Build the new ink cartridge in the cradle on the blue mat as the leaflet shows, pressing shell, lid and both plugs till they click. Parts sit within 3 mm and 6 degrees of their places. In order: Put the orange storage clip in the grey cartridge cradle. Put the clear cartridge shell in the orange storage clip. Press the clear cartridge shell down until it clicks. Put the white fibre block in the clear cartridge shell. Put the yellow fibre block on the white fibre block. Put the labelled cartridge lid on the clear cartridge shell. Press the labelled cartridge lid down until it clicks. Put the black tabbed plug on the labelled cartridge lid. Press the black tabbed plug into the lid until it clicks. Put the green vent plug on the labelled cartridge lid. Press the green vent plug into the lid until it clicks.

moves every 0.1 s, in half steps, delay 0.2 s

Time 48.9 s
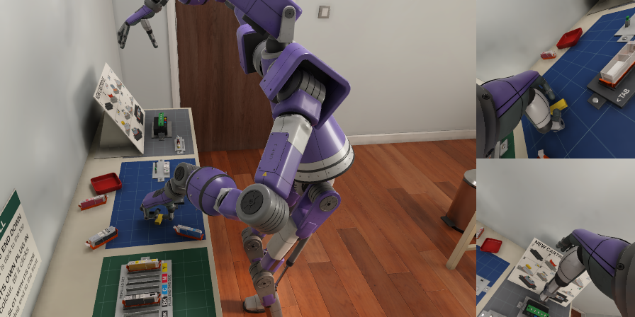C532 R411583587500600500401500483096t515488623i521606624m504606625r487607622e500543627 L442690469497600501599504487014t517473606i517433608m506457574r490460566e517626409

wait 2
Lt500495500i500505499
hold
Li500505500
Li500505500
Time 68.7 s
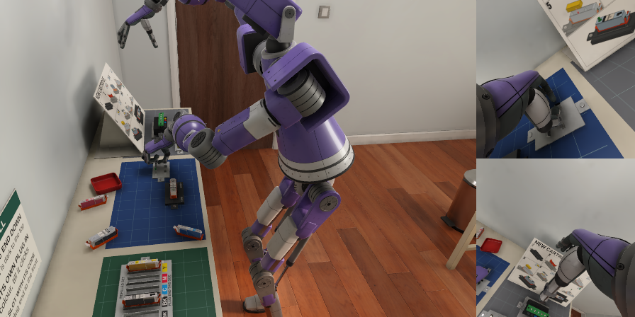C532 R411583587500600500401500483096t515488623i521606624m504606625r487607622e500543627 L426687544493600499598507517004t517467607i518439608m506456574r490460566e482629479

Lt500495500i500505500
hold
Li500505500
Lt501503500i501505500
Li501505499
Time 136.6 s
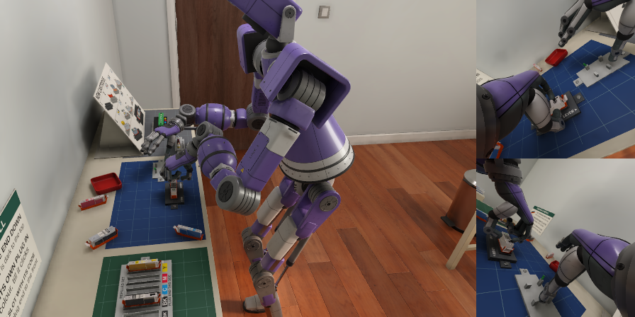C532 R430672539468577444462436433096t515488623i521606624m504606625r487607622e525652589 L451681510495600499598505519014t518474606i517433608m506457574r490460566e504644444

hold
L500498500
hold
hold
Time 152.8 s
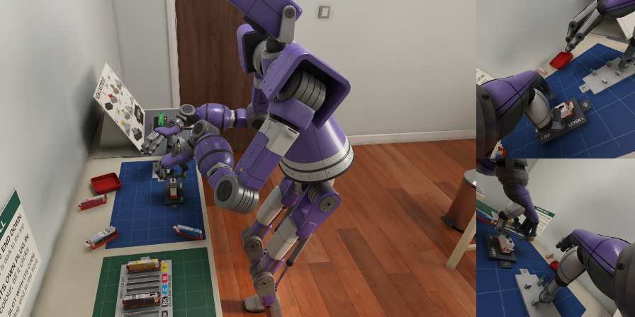C532 R430672539468577445462436433096t515488623i521606624m504606625r487607622e525652589 L447679509493600498596507525013t518473606i517433608m506457574r490460566e502644446

L492502509500480498500
L495508505500488498500e493500519
L498510502500494500500
L498508500
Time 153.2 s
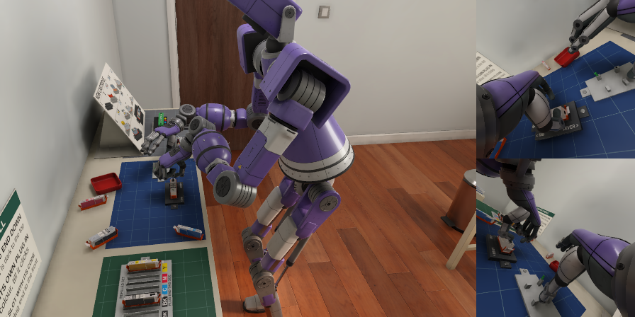C532 R430672539468577444462436433096t515488623i521606624m504606625r487607622e525652589 L446680511495600498592505539013t518473606i517433608m506457574r490460566e501645452

L500504500500500500500
Lt500501500
hold
L500498500
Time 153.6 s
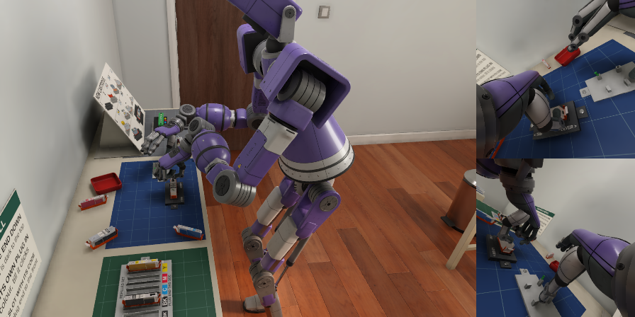C532 R430672539468577444462436433096t515488623i521606624m504606625r487607622e525652589 L445681510495600498592505540013t518473606i517433608m506457574r490460566e501645453

L504494501
L506490501500502500500
L506490499500508500500
L507494495500514502500
L508498491499522504500
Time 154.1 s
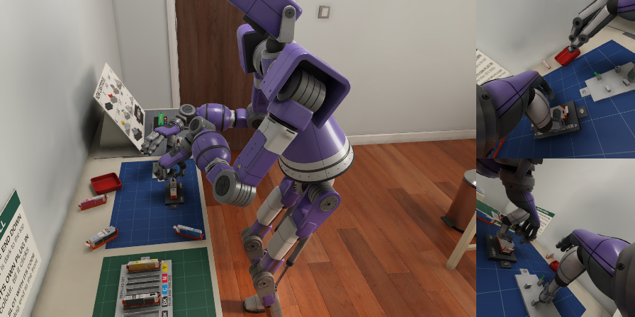C532 R430672539468577444462436433096t515488623i521606624m504606625r487607622e525652589 L446680511495600498592505538014t518473606i517433608m506457574r490460566e501645452

L506500487497528504500
L506500489499526504500
L505500493500518502500
L503500496500510500500
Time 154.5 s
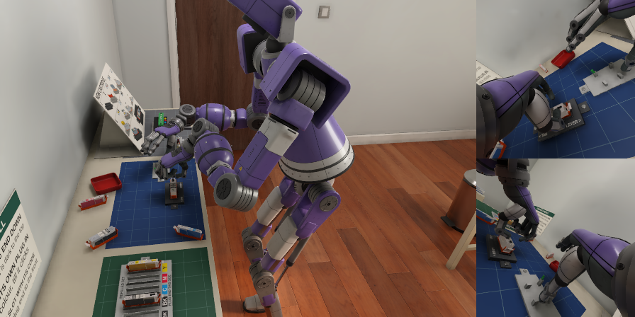C532 R430672539468577444462436433096t515488623i521606624m504606625r487607622e525652589 L447679509492600498597508523014t518473606i517433608m506457574r490460566e503643444

hold
hold
hold
Lt500495500i501505500
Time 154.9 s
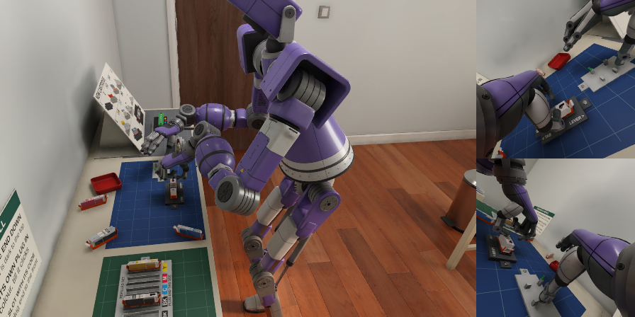C532 R430672539468577444462436433096t515488623i521606624m504606625r487607622e525652589 L448679508492600498598508516014t518473606i517433608m506457574r490460566e503643442

hold
hold
Li500505500
Lt500499500i500505500
Lt500499500i500505500
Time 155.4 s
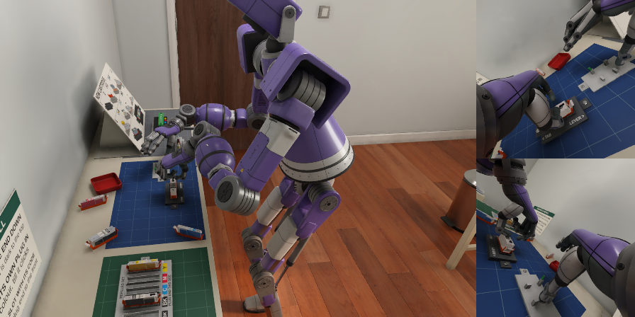C532 R430672539468577444462436433096t515488623i521606624m504606625r487607622e525652589 L448679508492600498598508516006t518468606i518438608m506457574r490460566e503643442

Lt500497500i501505500
Lt500496500i501505500
Lt500496500i501505500
Lt500497500i500505500
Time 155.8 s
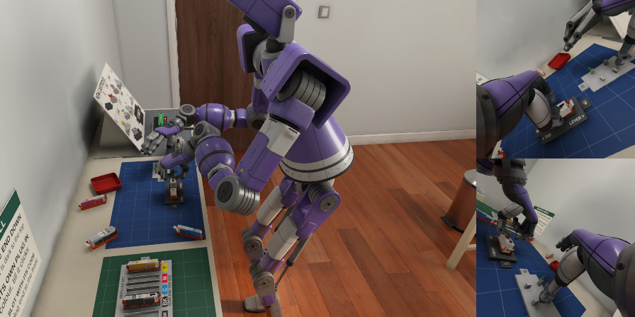C532 R430672539468577444462436433096t515488623i521606624m504606625r487607622e525652589 L448679508492600498598508516001t518466606i519444608m506457574r490460566e503643442

Lt500497500
Lt500497500
L500504502t500497500
L499512506t500496500
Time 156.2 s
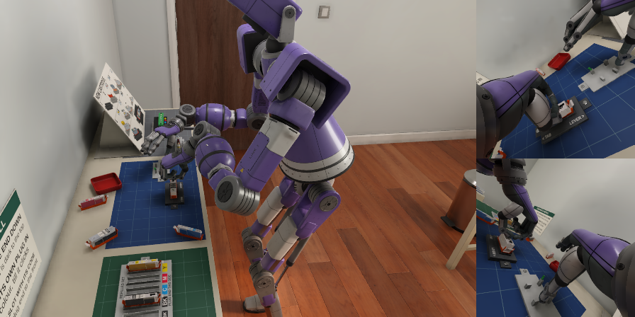C532 R430672539468577444462436433096t515488623i521606624m504606625r487607622e525652589 L448679508492600498598508516000t518462607i519448608m506457574r490460566e503643442

L499518506t500495500e499500504
L499520504502500502500t500497498i501504498m500500499
L500524500t501496497i501506497m500500497r500500498
L500532500t502491494i502511493r500500497
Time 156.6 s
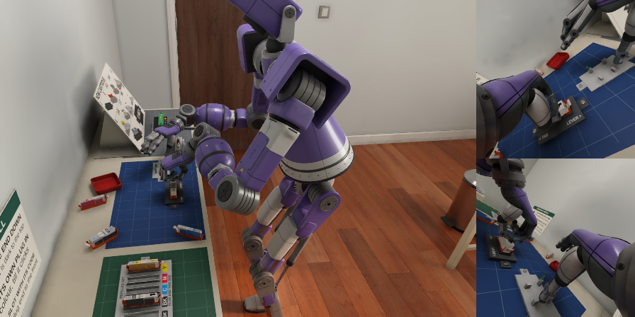C532 R430672539468577444462436433096t515488623i521606624m504606625r487607622e525652589 L447681509491600499598509516000t517459606i519448608m506457574r490460566e503643443

L500532500t503485492i503515491m500500497
L502530500t503485493m500500497r500500497
Lm500500497r500500497
Lm500500497
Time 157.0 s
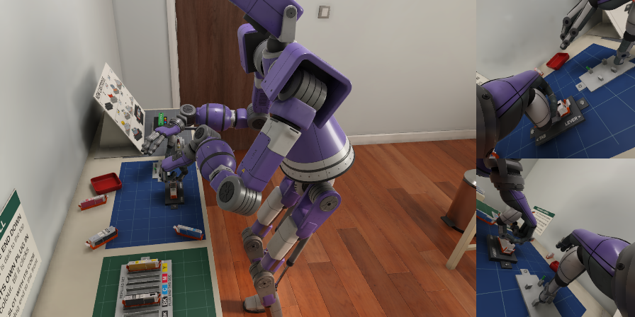C532 R430672538468577445462436433096t515488623i521606624m504606625r487607622e525652589 L447682509490599500598510517000t517459603i520449605m506456570r490460563e504643443

Lm500500497r500500497
hold
Lm500500497r500499497
L502520498t503488496i502512494m500500499r500500499
L502506500t502496500i501503499m500500502r500500503
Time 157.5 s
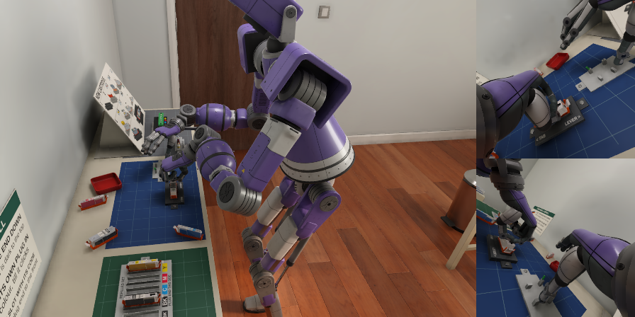C532 R430673538468577445462436433096t515488623i521606624m504606625r487607622e525652589 L447682509490599500598510517000t517459603i520449605m507456566r490459559e504643442

L502496500t501505503i499494502m500500505r500501506
L502488500t501508503i499490502m500500506r500500507
L501480496i498491502m500500506
L501478492t500505501e491490492
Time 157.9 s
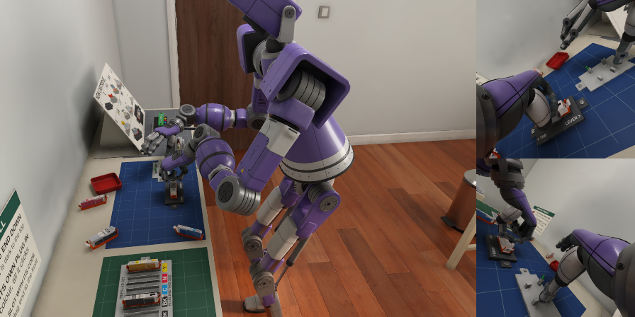C532 R430673539468577444462436433096t515488623i521606624m504606625r487607622e525652589 L447681509491600499598509517000t518462605i519444607m507456570r490460563e504643443

L501484492i499498500
hold
hold
hold
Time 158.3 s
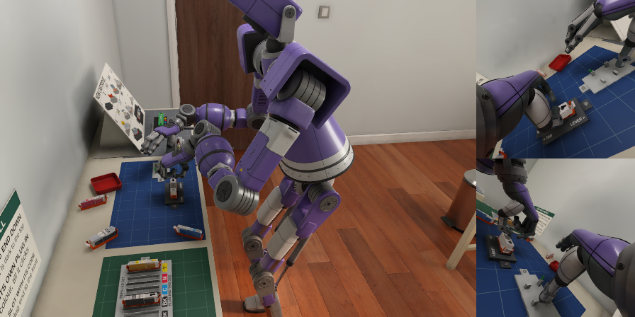C532 R430672539468577444462436433096t515488623i521606624m504606625r487607622e525652589 L448677508491600499598509517004t518467606i518439608m507457574r490460566e503642441

R502496511 L493500507
R506490525502502498500 L485500518
R508480546502506498500 L474500534
R512472561502506498500 L464500546498500498500
R517466578505508497500 L451500559
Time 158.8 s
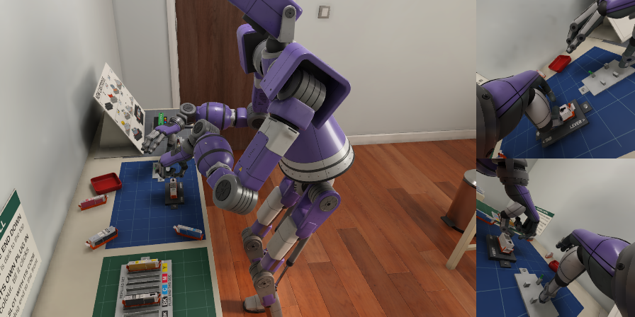C532 R431671542468578446461437433096t515488623i521606624m504606625r487607622e526651592 L445677510491600499598509517005t518467606i518439608m507456574r490460566e500642445

R519462589507508497500 L444500567500498498500e459486572
R519458593505510497500 L448500566e462482568
R518458594505510497500 L454498557
R518458594505510495500 L462500544
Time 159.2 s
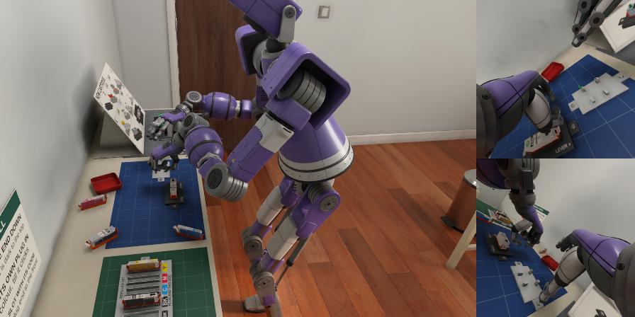C532 R434663559466580450456440434096t515488623i521606624m504606625r487607622e532646601 L435677523493600498598507517005t518467606i518439608m507456574r490460566e492640460

R517460590505508495500 L474502532e478482531
R517464580505508497500 L484506520e479482515
R513470567505508497500 L490510512e485486506
R508480546
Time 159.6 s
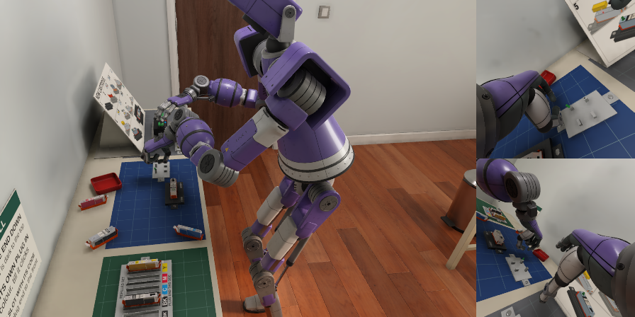C532 R438654579465583456449444435096t515488623i521606624m504606625r487607622e536639609 L428678531493600498598508517005t518467606i518439608m507456574r490460566e488636468

R507486532502502498500
R504494515 L500502500500502498500
R501498504
hold
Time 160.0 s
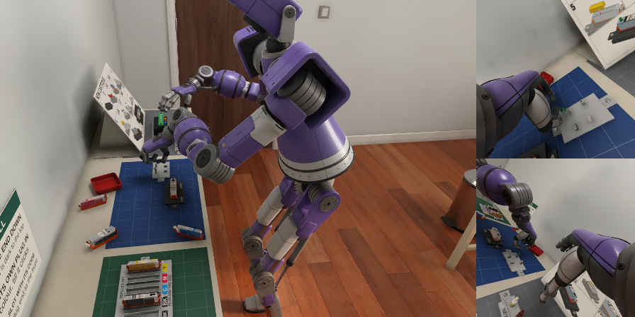C532 R440650588465584458446445436096t515488623i521606624m504606625r487607622e537637612 L427679532493600499598508517005t518467606i518439608m507456574r490460566e487635468

hold
L500512502500504500500e493494493
L499524506500510500500e488488490
L499528504500510500500e493492491
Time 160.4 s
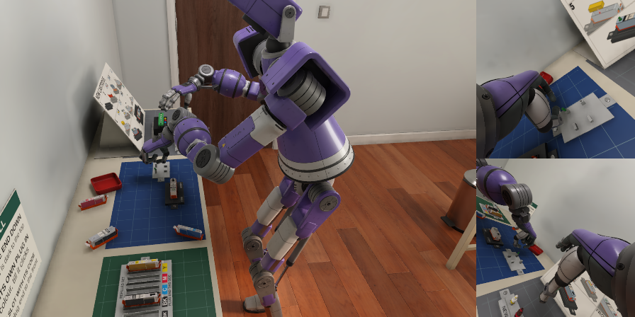C532 R440650588465584458446446435096t515488623i521606624m504606625r487607622e537637612 L427679533493600499598507516005t518467606i518439608m507456574r490460566e486635467

L499524504502506500500
L500522502
L500518502
hold
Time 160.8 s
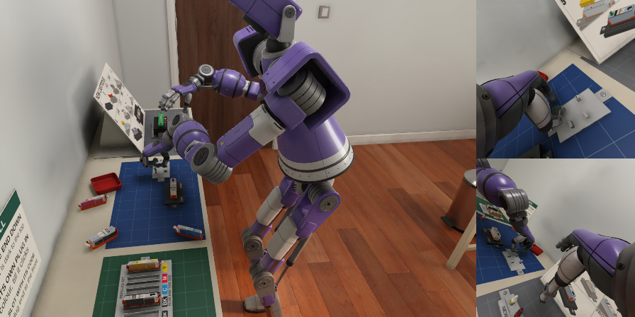C532 R440650588465584458446446435096t515488623i521606624m504606625r487607622e537637612 L427685534493600500599507511005t518467606i518439608m507456574r490460566e486634467

hold
L500500500
hold
hold
L500502500
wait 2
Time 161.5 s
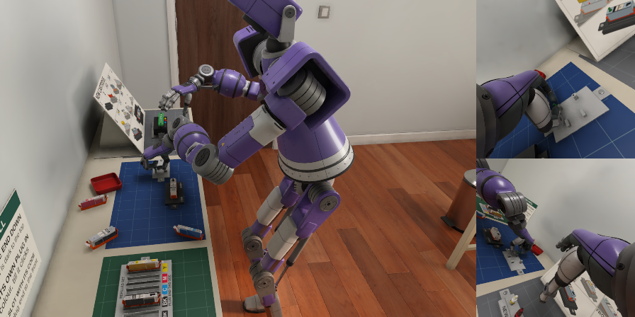C532 R440650588465584458446446435096t515488623i521606624m504606625r487607622e537637612 L427687534493600500599507511005t518467606i518439608m507456574r490460566e486634467

hold
L501500494
L504500489
L506500487
L508500489
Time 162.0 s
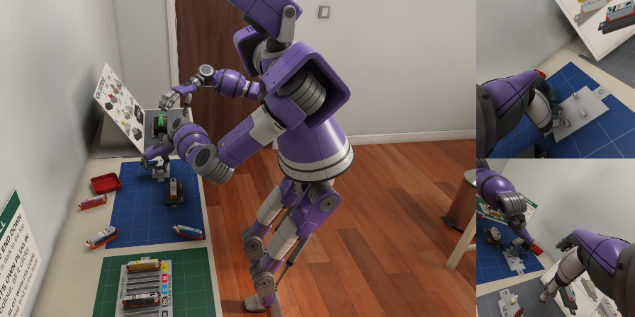C532 R440650588465584458446446435096t515488623i521606624m504606625r487607622e537637612 L427687533493600500599507511005t518467606i518439608m507456574r490460566e486635466

L507502493
L506502499
L504500501
L504500503
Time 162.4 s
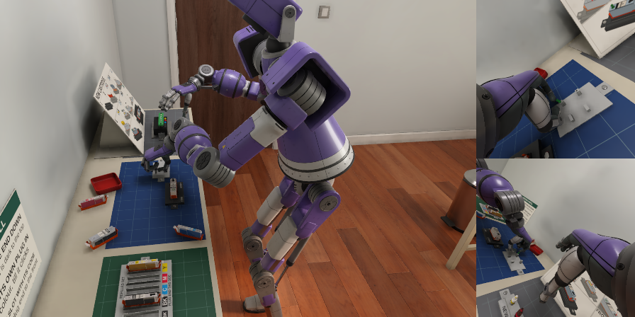C532 R440650588465584458446446435096t515488623i521606624m504606625r487607622e537637612 L429687531493600500599507511005t518467606i518439608m507456574r490460566e487635464

L504500503
hold
L502500502
L502500502
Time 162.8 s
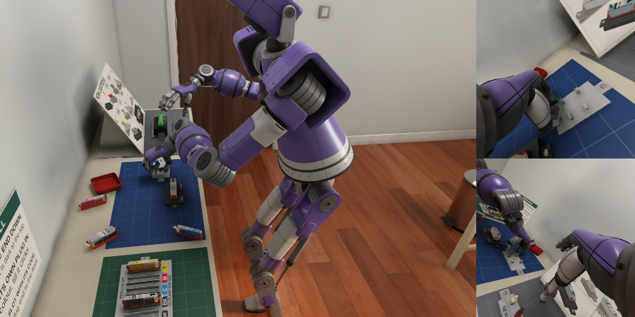C532 R440650588465584458446446435096t515488623i521606624m504606625r487607622e537637612 L429687531493600500599507511005t518467606i518439608m507456574r490460566e487636464

L502500502
hold
hold
hold
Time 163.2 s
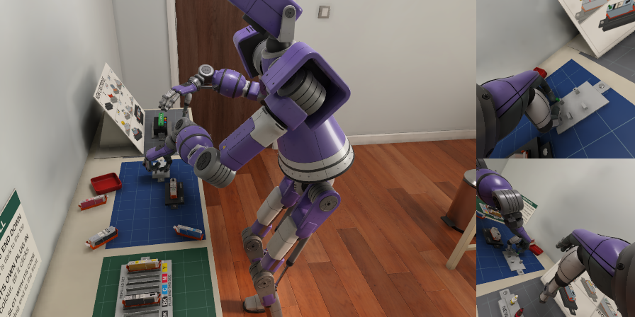C532 R440650588465584458446446435096t515488623i521606624m504606625r487607622e537637612 L430687532493600500599507511005t518467606i518439608m507456574r490460566e487636465

L491500503
L485500504
L485498507
L490498510498502500500
hold
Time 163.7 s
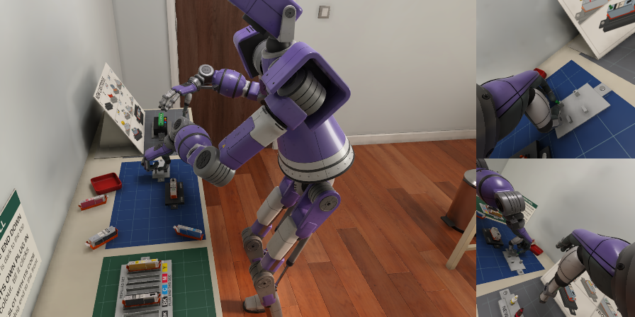C532 R440650588465584458446446435096t515488623i521606624m504606625r487607622e537637612 L428687533493600500599507511005t518467606i518439608m507456574r490460566e487635466

hold
hold
L500500500t500497500i500503500
Lt500495500i501505500
hold
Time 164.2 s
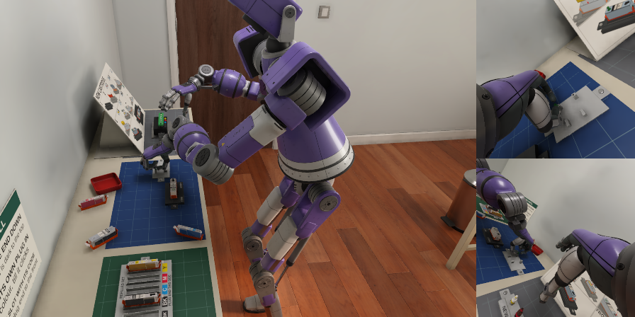C532 R440650588465584458446446435096t515488623i521606624m504606625r487607622e537637612 L427687534493600499599507510004t518467606i518439608m507456574r490460566e486634467

Li501505500
Lt500503500i500505500
Li500501500
Lt500501499i500501499m500500499r500500499
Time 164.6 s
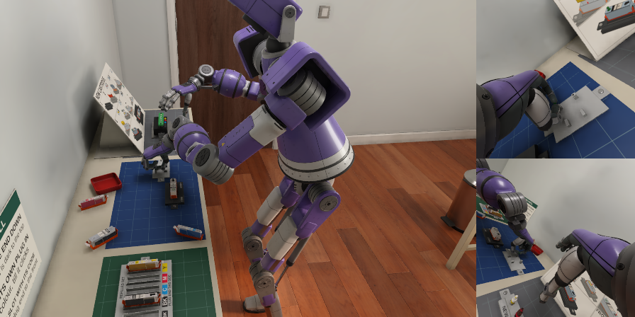C532 R440650588465584458446446435096t515488623i521606624m504606625r487607622e537637612 L427687534493600499599507510000t518464607i519445608m507456574r490460566e486635467

Lt500498499i500502499m500500498r500500498
Lt500497499i500502499m500500497r500500497
L500492500m500500497
R498502498 L500482500r500500498
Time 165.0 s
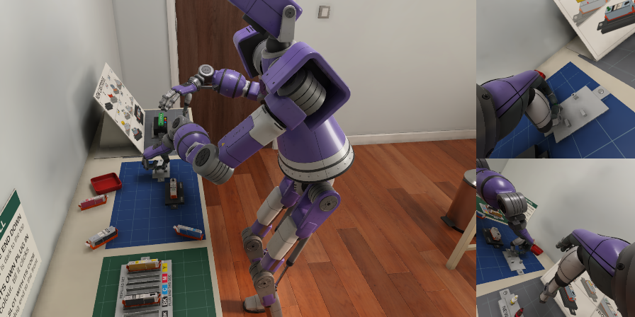C532 R440650588465584458446446435096t515488623i521606624m504606625r487607622e537637612 L427687534493600499599507510000t517465606i519446608m507456572r490459564e486635467

R496504487 L500468500e489490492
R493510470 L502460498m500500499e486488489
R489516447 L506460489e491490482
R484520428 L512464480500500502500e497494473
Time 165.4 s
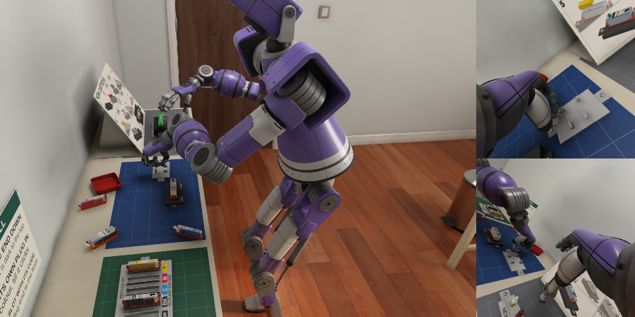C532 R439651585465584458446446435096t515488623i521606624m504606625r487607622e537638611 L427681534493600499599507510000t517464606i519446608m507456570r490459562e484633466

R479526411 L520478467500502502500
R477530401 L528494454
R476530394 L537500437500504500500
R478530395e476532453 L546500423500504502500
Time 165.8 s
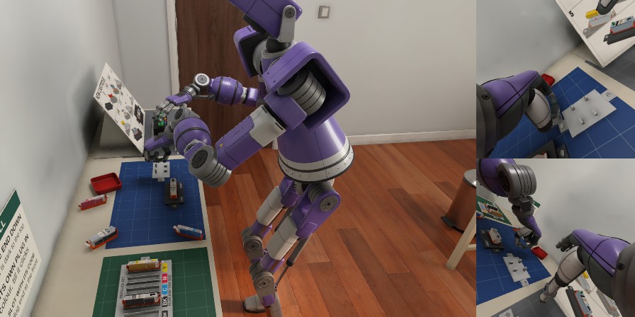C532 R435657568465584458446446435096t515488623i521606624m504606625r487607622e534642606 L431676527492600499599508509000t517464606i519446608m507456569r490459562e485633458

R478532395 L551500413499504504500
R476532392 L556502410500504502500e544496400
R475532396 L548502419500504502500e542490412
R477532399 L540502432500504502500e539488426
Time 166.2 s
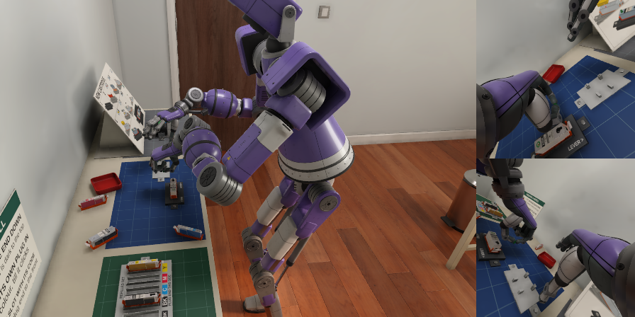C532 R430664545465584458446446435096t515488623i521606624m504606625r487607622e528649596 L442676509490599500599510506000t517464606i519446608m507456569r490459562e494634438

R479528409 L531506449
R483524422 L523510461500502500500
R487516445 L514518480
R492512464 L508524491
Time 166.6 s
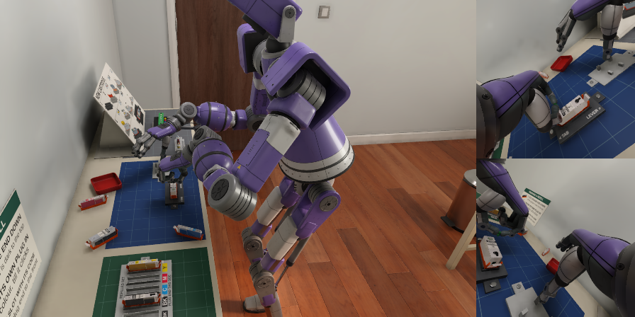C532 R425670526465584458446446435096t515488623i521606624m504606625r487607622e522654584 L449677498488599500599512503000t517464606i519446608m507456569r490459562e501632426

R497506483 L501516496
hold
L500500500
hold
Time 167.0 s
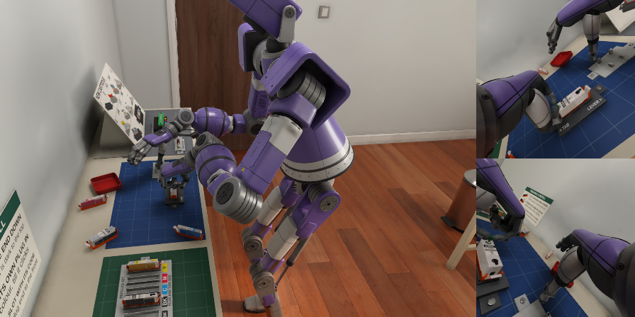C532 R424671521465584458446446435096t515488623i521606624m504606625r487607622e521655580 L450680496489599500599511503000t517464606i519446608m507456569r490459562e503633424

L500500502500502500500
L500500502500504500500
L500500502500504500500
hold
L500500500500502500500
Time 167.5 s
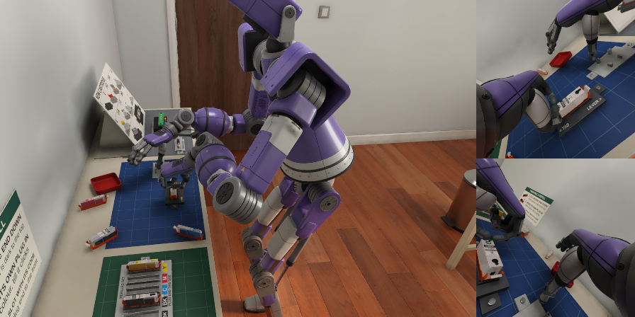C532 R424671521465584458446446435096t515488623i521606624m504606625r487607622e521655580 L450680497489599500599511501000t517464606i519446608m507456569r490459562e503632424

hold
hold
L500502500
L500504500
L500504500
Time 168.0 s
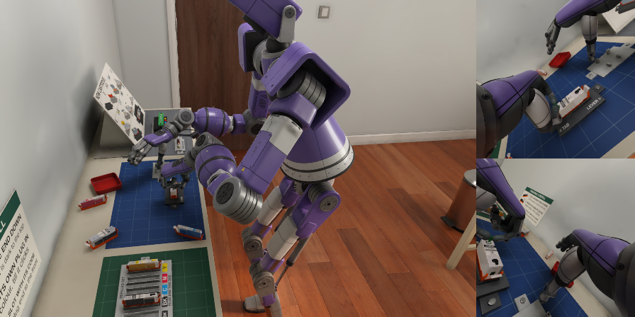C532 R424671521465584458446446435096t515488623i521606624m504606625r487607622e521655580 L450680497489599500599511500000t517464606i519446608m507456569r490459562e503632424

L500504502
hold
L500502500
hold
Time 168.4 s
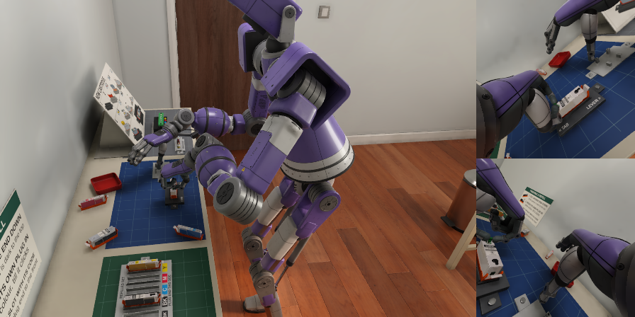C532 R424671521465584458446446435096t515488623i521606624m504606625r487607622e521655580 L449681497489599500599511500000t517464606i519446608m507456569r490459562e503633424

hold
hold
hold
Lt501500500i500501500
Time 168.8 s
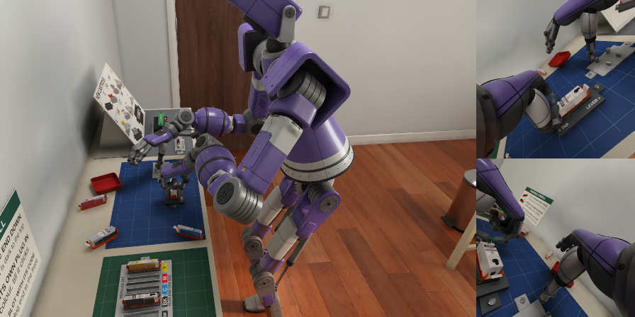C532 R424671521465584458446446435096t515488623i521606624m504606625r487607622e521655580 L449681497489599500599511500000t517464606i519446608m507456569r490459562e503633424

Lt500501500i500499500
Lt500502500i500498500
Lt500503500i500497500
Lt500503500i500497500
Li499495500m500500502r500500501
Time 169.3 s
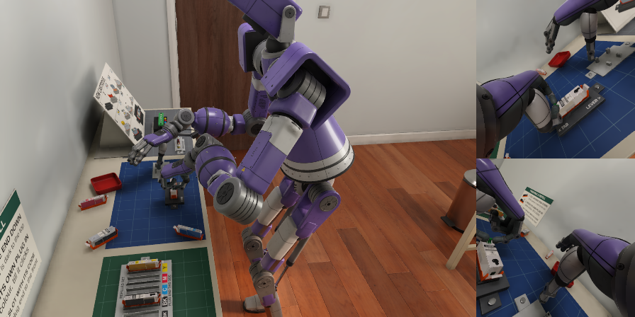C532 R424671521465584458446446435096t515488623i521606624m504606625r487607622e521655580 L449681497489599500599511500000t518466606i519445608m507456569r490459562e503633424

Lt500500501m500500503r500500503
L500496500t500499500i499497500m500500504
L500486500r500500503
L500482500500498500500i500499500
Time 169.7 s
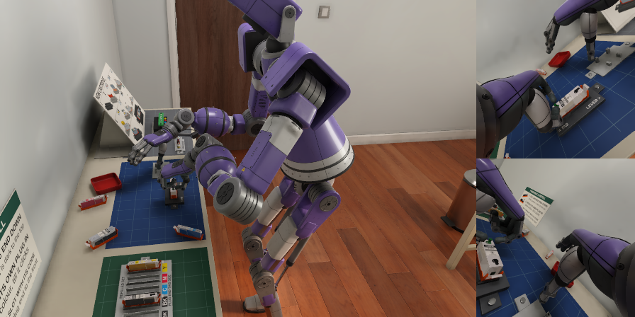C532 R424671521465584458446446435096t515488623i521606624m504606625r487607622e521655580 L449681497489599500599511500005t518468607i518440608m507456572r490460564e503633424

L500484498500492498500m499500501
L501490496500486498500
L501496496500484498500e492504513
L501500496498484498500
